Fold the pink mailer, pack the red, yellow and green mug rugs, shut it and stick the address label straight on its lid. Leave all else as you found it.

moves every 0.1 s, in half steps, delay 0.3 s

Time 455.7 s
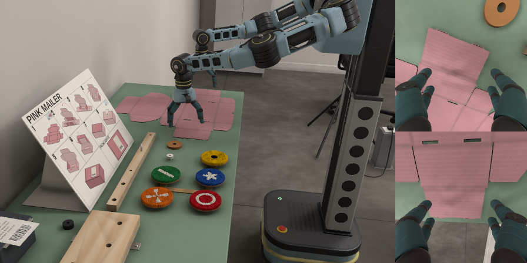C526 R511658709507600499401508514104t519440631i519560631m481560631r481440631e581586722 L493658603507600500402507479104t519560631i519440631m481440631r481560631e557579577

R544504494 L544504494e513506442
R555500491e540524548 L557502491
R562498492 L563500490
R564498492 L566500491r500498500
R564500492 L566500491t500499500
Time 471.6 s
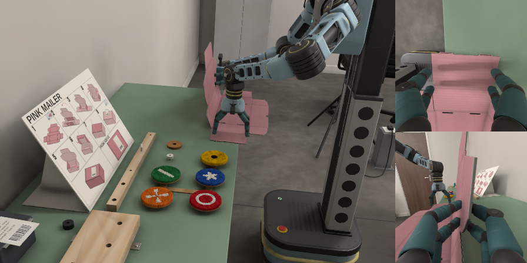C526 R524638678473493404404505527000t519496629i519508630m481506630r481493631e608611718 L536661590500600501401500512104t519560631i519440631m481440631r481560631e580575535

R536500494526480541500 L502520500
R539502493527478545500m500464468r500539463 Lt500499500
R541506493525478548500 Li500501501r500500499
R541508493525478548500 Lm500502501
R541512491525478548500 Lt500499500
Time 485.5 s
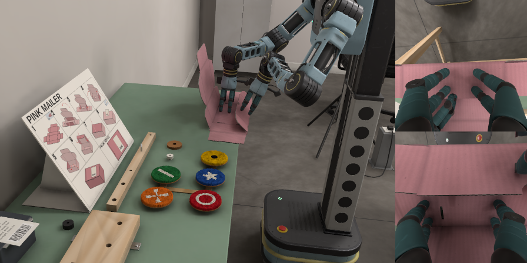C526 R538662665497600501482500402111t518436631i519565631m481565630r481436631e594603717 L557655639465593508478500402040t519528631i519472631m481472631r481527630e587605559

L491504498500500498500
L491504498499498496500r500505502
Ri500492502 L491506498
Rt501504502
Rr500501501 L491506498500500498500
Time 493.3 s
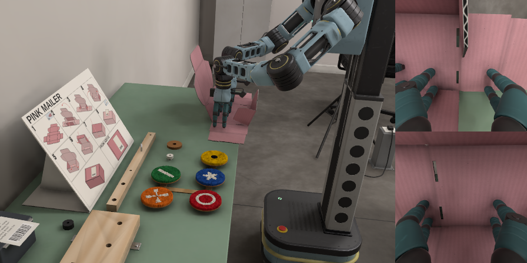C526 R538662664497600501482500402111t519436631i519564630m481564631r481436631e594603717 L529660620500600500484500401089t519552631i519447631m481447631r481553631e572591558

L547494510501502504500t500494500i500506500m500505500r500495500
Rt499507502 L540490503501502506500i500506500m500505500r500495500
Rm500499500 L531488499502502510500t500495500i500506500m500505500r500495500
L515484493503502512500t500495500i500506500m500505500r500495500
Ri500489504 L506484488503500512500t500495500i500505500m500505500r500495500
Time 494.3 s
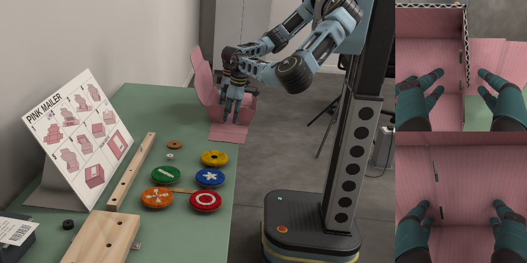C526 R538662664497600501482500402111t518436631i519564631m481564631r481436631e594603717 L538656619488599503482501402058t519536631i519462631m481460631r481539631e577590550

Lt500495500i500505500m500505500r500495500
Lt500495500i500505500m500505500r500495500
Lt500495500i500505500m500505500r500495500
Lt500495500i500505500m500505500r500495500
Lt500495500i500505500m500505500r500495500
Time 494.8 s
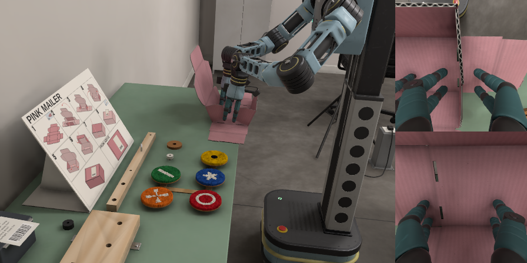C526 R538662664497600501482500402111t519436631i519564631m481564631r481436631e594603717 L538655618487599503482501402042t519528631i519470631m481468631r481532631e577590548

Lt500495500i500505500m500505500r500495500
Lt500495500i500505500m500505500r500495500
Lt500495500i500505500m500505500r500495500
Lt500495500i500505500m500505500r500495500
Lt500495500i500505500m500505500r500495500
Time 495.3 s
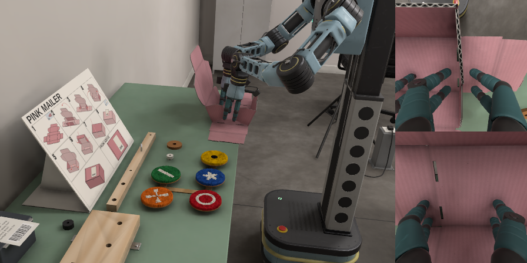C526 R538662664497600501482500402111t519436631i519564631m481564631r481436631e594603717 L538655618487599503482501402030t519522631i519476631m481473631r481526631e577590548

Ri500489503 Lt500495500i500505500m500505500r500495500
Lt500495500i500505500m500505500r500495500
Rm500498500 Lt500495500i500505500m500505500r500495500
Lt500495500i500505500m500505500r500495500
Rr500500501 Lt500495500i500505500m500505500r500495500
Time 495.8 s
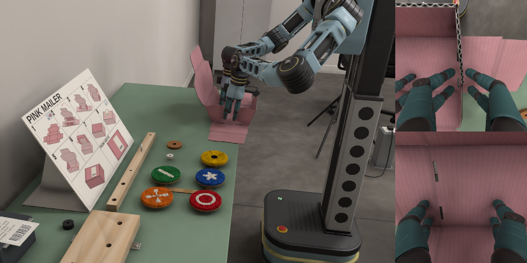C526 R538662664497600501482500402111t519436631i519564631m481564631r481436631e594603717 L538655618487599503482501402015t519514631i519483631m481480631r481519631e577590548

Rr500500501 Lt500495500i500505500m500505500r500495500
Rm500499501r500501500 Lt500495500i500505500m500505500r500495500
Rr500501500 Li500505500m500505500r500495500
Lt500501500i500500499m500505500r500495500
Lt500501500i500500499m500505500r500495500
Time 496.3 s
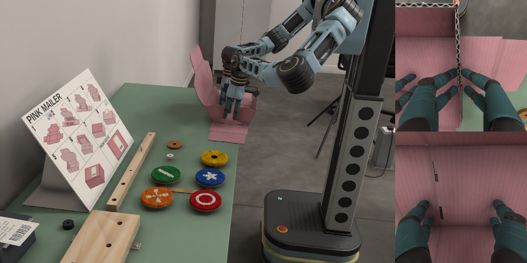C526 R538662664497600501482500402111t519436631i519564631m481564631r481436632e594603717 L538655618487599503482501402001t519507631i519489631m481488631r481512631e577590548

L500500500m500505500r500495500
Lt500494497i500508497m500506497r500494497
R505518503 Lt500490496i500514495m500511494r500489494
R505508503t500506501 L501510504499500494500t500488494i500518492m500516491r500484491
R505492503 L500520508498500490500t500489495
R509460502503500503500 L501528512496500484500
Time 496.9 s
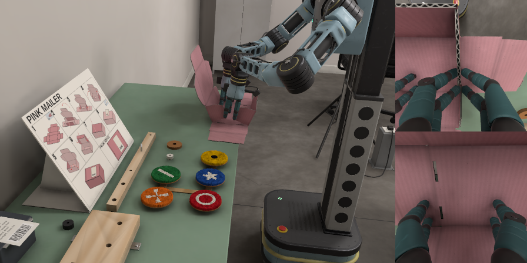C526 R538662664497600501482500402111t519436631i519564631m481564631r481436631e594603717 L538655618487599503482501402000t519506631i519490631m481492632r481508632e577590548

R515426505503502505500m500499500 L501534514496500484500m500513493r500486493
R518398508501502506500t500497500i500501500m500501500 L503536522497500486500
R522392517501502506500t500495499i500508498 L508534527498500490500e485512534
R524410544501502504500t500495499i500509497 L509534523
R525436574 L505532513
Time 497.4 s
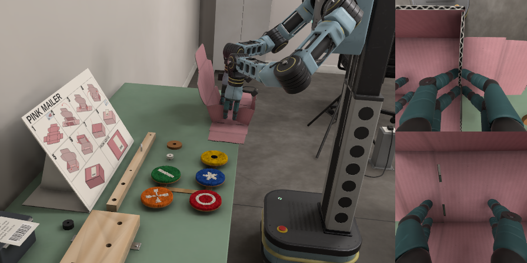C526 R539655665495600502482501402096t519442632i519554634m481563632r481436631e594602720 L538658620494600502482501402000t518505630i519491631m481493630r481507630e575592553

R525468601502502498500 L503526505500500498500
R526488615
R524500622501500496500i500501500
R522504622499500494500 L504518499
R522504622
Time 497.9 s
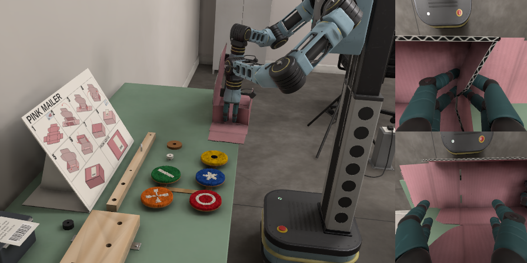C526 R544639678492600502481501402110t519436631i519563631m481565631r481436631e599599734 L538662624498600501482501402000t517505630i519491630m481492630r481507630e574593557

R520504614
R514502581
R507502541502500498500
hold
hold
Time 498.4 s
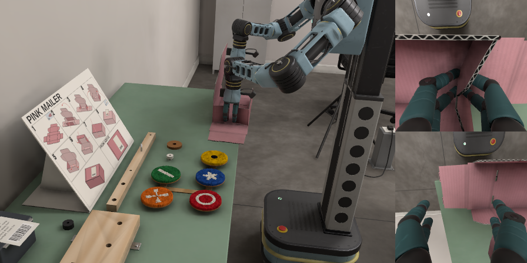C526 R549640703494600501481500402111t519436631i519564631m481564631r481436631e612594750 L538662624498600501482500402000t517505630i519492630m481492630r481507630e574593557

R500500500
hold
Rr500499500
Rt500499500i500501500
Rt500498500m500501500r500498500
Ri500502500
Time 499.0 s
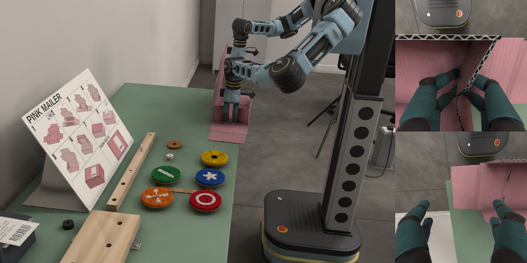C526 R550640706495600502481501402111t519435631i519565631m481565631r481435631e613593751 L538662624499600501482500402000t517505630i519492630m481492630r481507630e574593557

Rm500501500
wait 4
R467522508499500496500t500512500i500488500m500488500r500512500
R432542518496498493500
R401542525497498495500t500511500i500489500
R391530525497498503500t500501500i500497500m500497500r500503500
R402524512491500512500t500506501i500490501m500491501r500510501
R425530495482502521500t500502500i500498500m500498500r500502500
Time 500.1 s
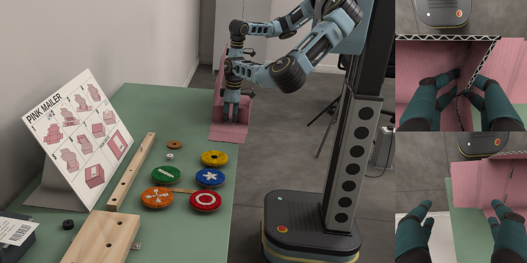C526 R545643707497600501481501402099t519443632i519559632m481558632r481442632e610594749 L538662624498600501482500402000t517505630i519492630m481492630r481507630e574593557

R461540474473502527500t500506500i500491501m500492501r500509501
R499546459470504529500t500497499i500503499m500503499r500497499
R538536459477502526500t500498499i500503499m500503499
R563522461488502521500
R573514459504502516500t500499500
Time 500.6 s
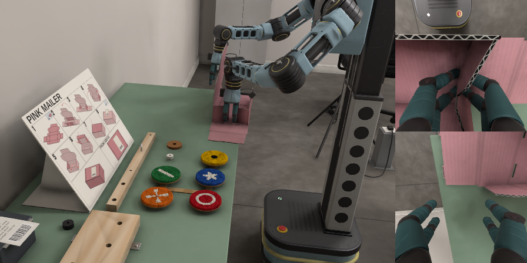C526 R527651708491599492482490402085t519449632i519550632m481550632r481450632e602595743 L538662624499600501482500402000t517505630i519492630m481492630r481507630e574593557

R570516447517502511500
R559516433529500500500
R542514423535500490500
R522506417528500489500
R505504413519500496500
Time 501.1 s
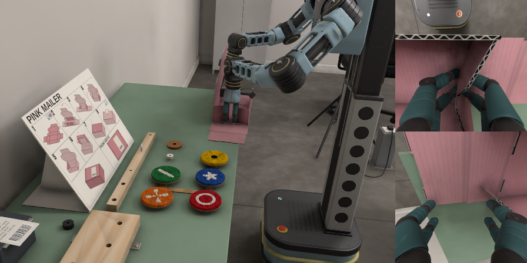C526 R539657698476596489482484403089t519447631i519553631m481553631r481447631e616600745 L538662624499600501482500402000t517505630i519492630m481492630r481507630e574593557

R487502415509500504500
R475502418505500511500
R477500444m500505499
R488500476501500504500m500505499
R508496525497500488500m500505499
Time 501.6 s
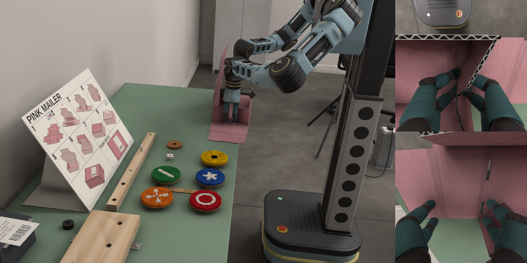C526 R542658681478598504482500402090t519447631i519553631m481549632r481447631e607605731 L538662624499600501482500402000t517505630i519492630m481492630r481507630e573593557

R523494566494500473500
R529488598495500468500
R530484614496500472500
R545472607497500478500
R567464593496500482500m500498500
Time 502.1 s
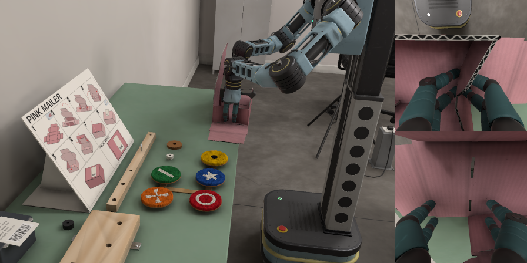C526 R541658680481598504482500402090t519447631i519553631m481555631r481447631e606605732 L538662624499600501482501402000t517505630i519492630m481492630r481507630e574593557

R591462567497500486500
R609468547500500490500
R618488524
R623508507501500494500
R621530493
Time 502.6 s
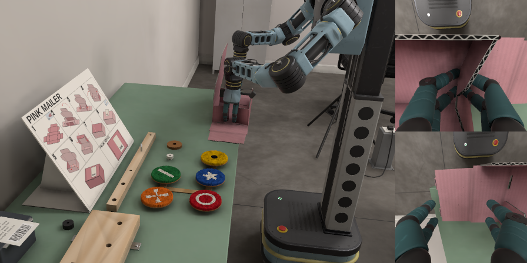C526 R555651702497600500482499402090t519447631i519553631m481554631r481447631e619597750 L538662624499600501482500402000t517505630i519492630m481492630r481507630e574593557

R610542479
R568540456
R519532438
R466520448
R433510468
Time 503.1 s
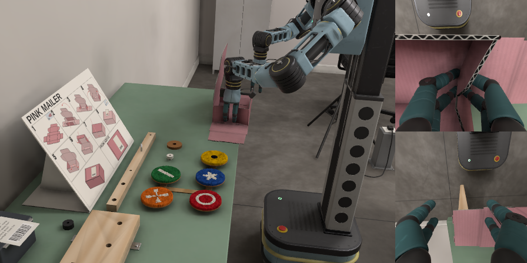C526 R579655702499600500482500402090t519447631i519553631m481554631r481447631e632594756 L538662624498600501482500402000t517505630i519492630m481492630r481507630e574593557

R418504482
R414502483
R417500470499500496500
R424498454498500490500m500500501
R440498436498500490500
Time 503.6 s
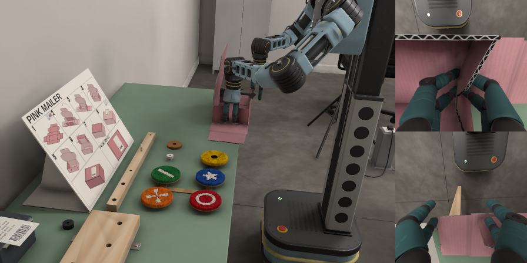C526 R572659694501600500482501402090t519447631i519553631m481553631r481447631e625601748 L538662624498600501482500402000t517505630i519492630m481492630r481507630e573593557

R457500422498500492500
R479502408499500494500
R494502401503500493500m500505499
R501502424i500509498
R503500467i500507498m500501499
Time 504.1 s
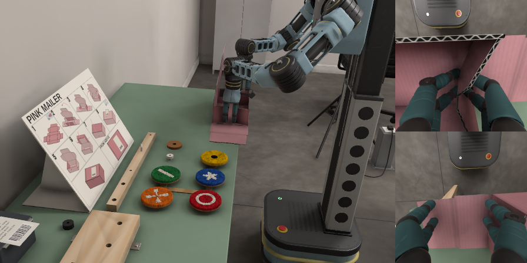C526 R558659686506600498482499402085t519447631i519549632m481549633r481447631e612605737 L538662624498600500482499402000t518506630i519492630m481494630r481510631e573592557

R500498525503500505500i500505498
R497494568502500510500
R503490596502500510500
R511486602502500508500
R511478602501500506500i500498501
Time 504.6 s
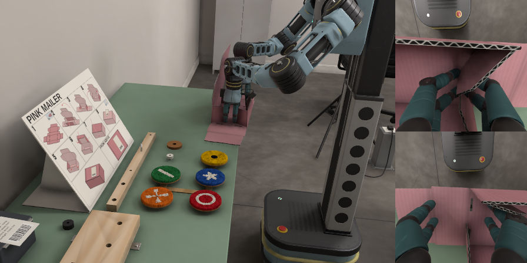C526 R557659675507600499482500402092t519447631i519555630m481553631r481447631e608606731 L539662624499600500482500402000t517506630i519492630m481494630r481509631e574593557

R503472596501500504500i500497501
R499476568
hold
hold
hold
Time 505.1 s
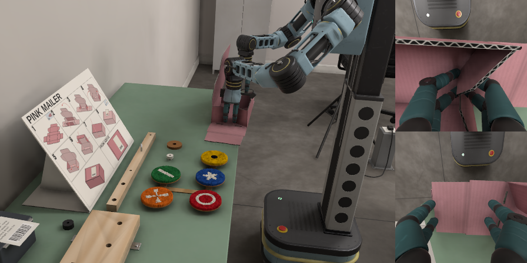C526 R558654696501600500482500402091t519447631i519554631m481553631r481447631e616600745 L539662624499600500482500402000t517506630i519492630m481494630r481509631e574593557

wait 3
R498500502
hold
hold
R500502502 L501504504
L501494504
L500492502
hold
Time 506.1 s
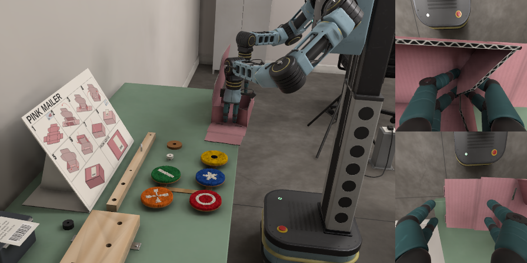C526 R558653698502600500482500402090t519447631i519553631m481553631r481447631e616600746 L539662624499600500482500402000t517506630i519492630m481494630r481509631e574593557

L504496499
hold
hold
L502502500
L502510500
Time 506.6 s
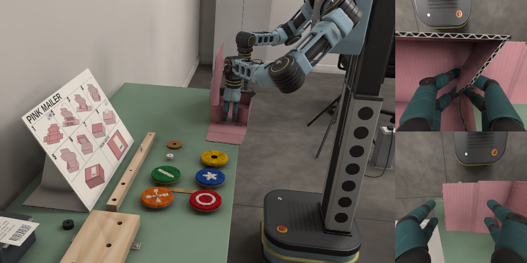C526 R558653699502600500482500402090t519447631i519553631m481553631r481447631e617600747 L539660624498600501482500402000t517506631i519491631m481494630r481509631e574592556

L502518500
L506518499500496500500
L507512496500492500500
L511510495500488500500
L513510495498488500500
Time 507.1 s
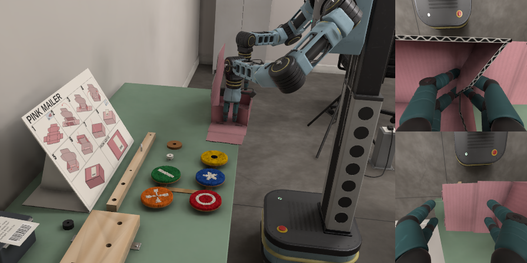C526 R558653699502600500482500402090t519447631i519553631m481553631r481447631e617600746 L539661625498600501482501402000t517505631i519491631m481494630r481509631e574593557

L516510496498488500500
L514510497500488500500
hold
hold
L508514498
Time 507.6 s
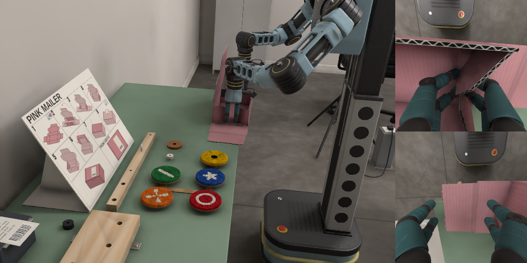C526 R558654699502600500482500402090t519447631i519553631m481553631r481447631e617600746 L540662624498600500489500401000t517505631i519491631m481494630r481509631e574593556

L508516498
hold
hold
R464496502501500514500
R430494500504500526500
R419492479505500532500
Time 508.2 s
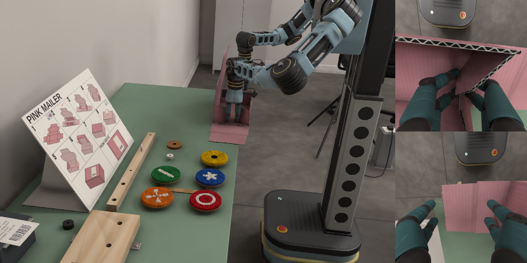C526 R558654699502600500482500402090t519447631i519553631m481553631r481447631e617600746 L540662624499600501492501400000t516505630i519491631m481494630r481509631e575593556

R432492456505500530500
R456494434505498523500
R474496424504500516500
R485498417502500510500
R488498419500500508500
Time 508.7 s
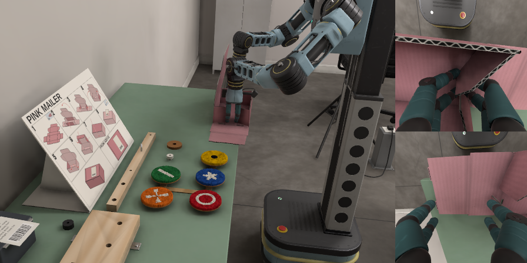C526 R545653695485599503482500402090t519447631i519553631m481553631r481447631e613601743 L540662624499600501492500400000t516505630i519491631m481494630r481509631e575593556

R484498422500498510500m500501500 L506516499
R482498428501498512500
R485498452m500504500
R494498481m500504499
R508498527499500496500m500504499
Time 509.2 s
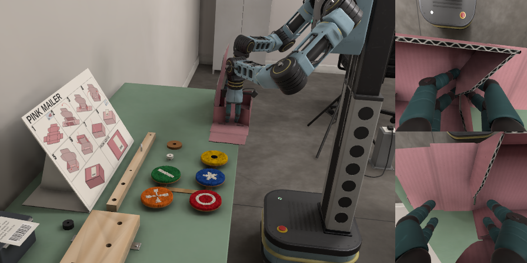C526 R540652677477597505483500402090t519447631i519553631m481551631r481447631e605605730 L540662624499600501492500400000t516505630i519491631m481494630r481509631e575593556

R519498565498500490500
R523498593497500486500
R524498603497502486500m500501500
R526494605498502484500
R531492598498500482500m500499500
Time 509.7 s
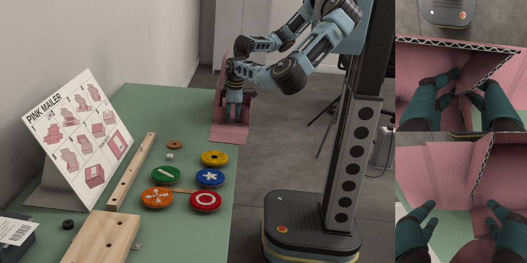C526 R542652683479598504483500401090t519447631i519553631m481555631r481447631e607604735 L540662624499600501492501400000t516505630i519491631m481494629r481509631e575593556

R524492568499500486500m500498500
R514496536
R505498511
hold
hold
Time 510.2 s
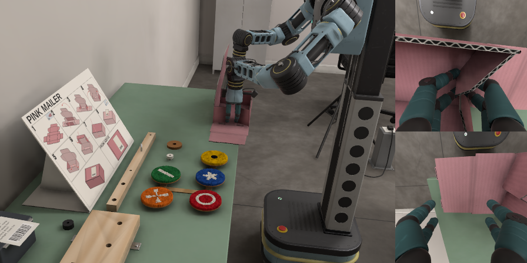C526 R547651700489599502483500402090t519447631i519553631m481554631r481447631e613599745 L540662624499600500492500400000t516505630i519491631m481494629r481509631e575593556

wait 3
R502500498
hold
hold
R547504510490500500500t500510498i500489496m500488496r500510497
R591510520480500501500t500511495i500488495m500487495r500511495
R626514529471500500500t500509496i500492498m500493499r500508497e624454576
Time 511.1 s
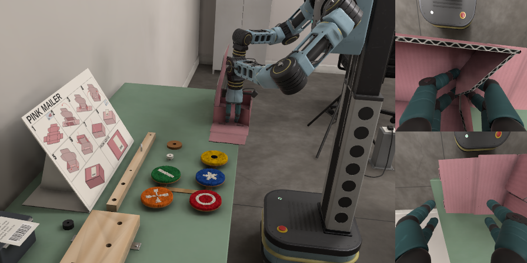C526 R547651700489599502482500402090t519447631i519553631m481554631r481447631e614599746 L540662624499600501492500400000t516505630i519491631m481494629r481509631e575593556

R634518529469498501500t500506501i500490499m500490499r500509501
R634524529466498502500t500502498i500498498m500498498r500502498
R625536527461498501500t500504499i500494499m500494499r500506499
R594566524453498502500t500507498i500490499m500490499r500511498
R556598522446498504500t500499499i500502499m500502499r500499498
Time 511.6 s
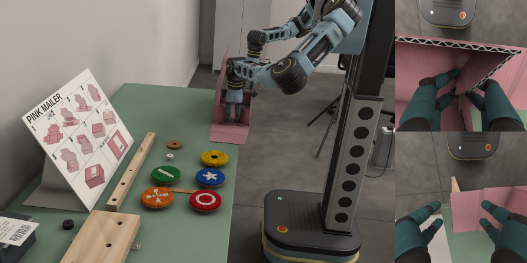C526 R567654705488598486483484403066t519459629i519541628m481541628r481459629e631593757 L540662624499600500492500400000t516505630i519491631m481494629r481509631e575593556

R522624524441500510500t500497499
R502632526441502511500
R482616519451504511500
R464590504463504510500
R446556488479502507500
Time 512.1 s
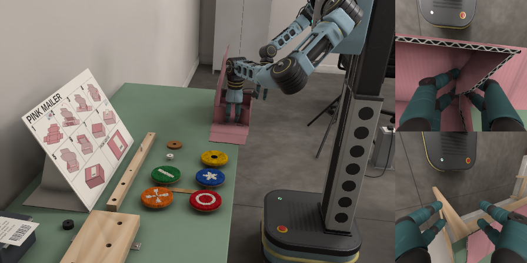C526 R582671708487586451485449415063t519460626i519539626m481539626r481461626e645579765 L540662624499600501492500400000t516505630i519491631m481494629r481509631e575593556

R440532479
R453514482
hold
R493500495
hold
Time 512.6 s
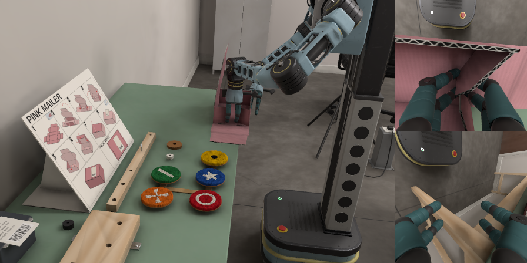C526 R572687707482573434488431428066t519459626i519541626m481541626r481459626e641598752 L540662624499600500493500400000t516505630i519491631m481494630r481509631e575593556

hold
R498464498500500500500
R496428499498498500500
R494400499
R495392497
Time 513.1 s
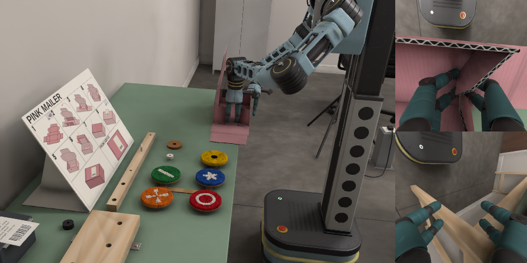C526 R571685707481573434487432428066t519459626i519541626m481541626r481459626e640598752 L540662624499600500493500400000t516505630i519491631m481494630r481509631e575593556

R495392487496498501500
R495394477
R493400461
R492406448
R491416432
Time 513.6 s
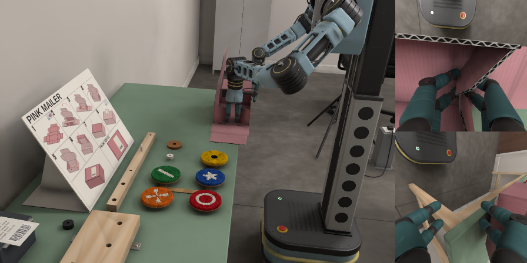C526 R570664706482572433488431428066t519459626i519541626m481540626r481459626e643585762 L541661624499600501492501400000t516505630i519491630m481494629r481509631e575593556

R488424423m500502500
R488438410m500504500
R487450409
R491468432m500502500
R495486470m500500501
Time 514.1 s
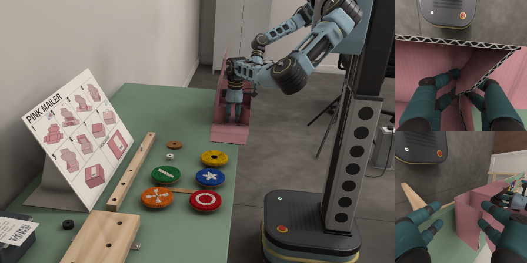C526 R568646692482572433488431429066t519459626i519541626m481540626r481459626e640581764 L541662624499600501493500400000t516505630i519491630m481494630r481509631e575593556

R503512524498498500500m500499500
R511536567496498501500r500502500
R511558592496500501500
R500566590498502502500r500502500
R464552568501508506500
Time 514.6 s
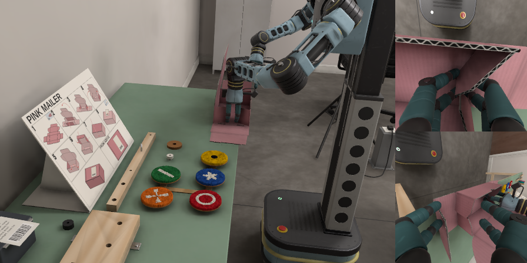C526 R567645689482571432489430429066t519459626i519541626m481541626r481458626e639583763 L541662624499600501493501400000t516505630i519491630m481494630r481509631e575593556

R430528536503512512500 L505516497
R413498506501514514500
R415476480499512513500
R437458451492508510500
R463450426483504506500
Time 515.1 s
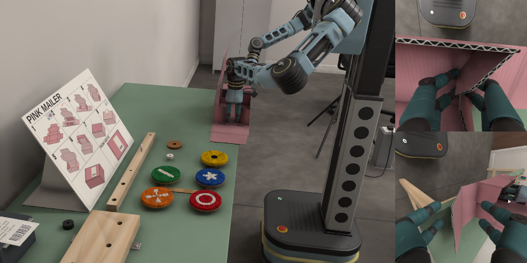C526 R561654702477570432489429431066t519459626i519541626m481541626r481459626e640584762 L541662624499600500493500400000t516505630i519491630m481494630r481509631e575593556

R479456408470500505500
R484468403462498505500r500499500e484546465
R486482405464496502500
R488490412473494500500
R490496420497494497500t500502500
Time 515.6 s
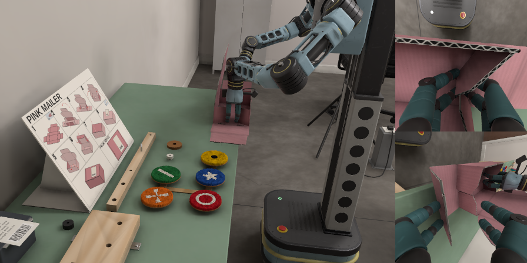C526 R550645687470558424491419442067t519458626i519541626m481541626r481459626e634594756 L541662624499600500493500400000t516505630i519491630m481494630r481509631e575593556

R492504430523496495500t500502500
R493508444543498492500t500502500
R495514458554500492500
R496522472558502493500
R496530482556502493500r500501500
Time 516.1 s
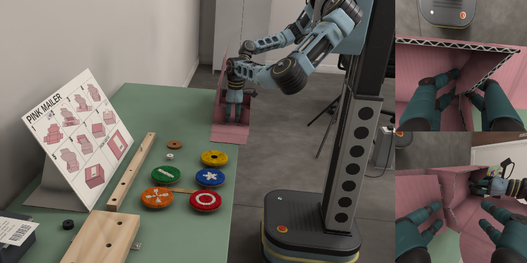C526 R547645671475560424491420440065t519459625i519541626m481541626r481458626e626599751 L541662624499600500493500400000t516505630i519491630m481494630r481509631e575594556

R496524491540502495500
R497516497522502497500t500497501
Rt500495501
Rt500494501
Rt500493501
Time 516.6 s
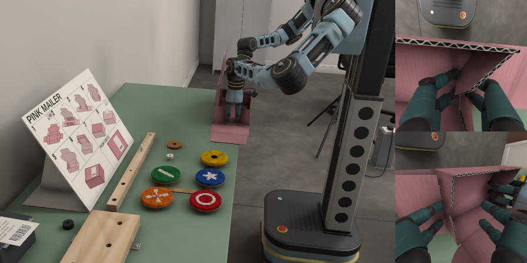C526 R547649668478582447487444418061t519463625i519541626m481541626r481459626e617600747 L541662624499600501493501400000t516505630i519491630m481494630r481509631e575594556

Rt500492501
R504492509t500492501
R510468524t500492501
R517442539
R521424548
R527414553t500500499
